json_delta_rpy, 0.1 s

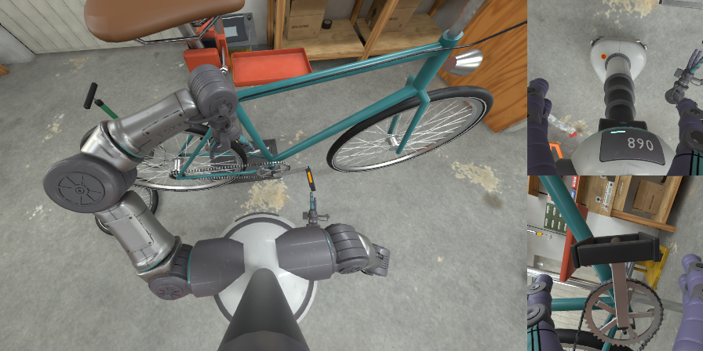R 226 -249 745, 98 -19 7, 0 -34 -94, 83, tips 0 -50 96, 8 49 97, -8 49 97. L 268 43 1130, 0 0 -100, 0 -100 0, 83, tips 0 50 96, 8 -49 97, -8 -49 97. Camera 38 -7 1503, 39 -5 -92, -12 -99 0

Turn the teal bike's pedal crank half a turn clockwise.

{"right": {"position": {"x": 8.8, "y": -2.2, "z": 1.4}}}
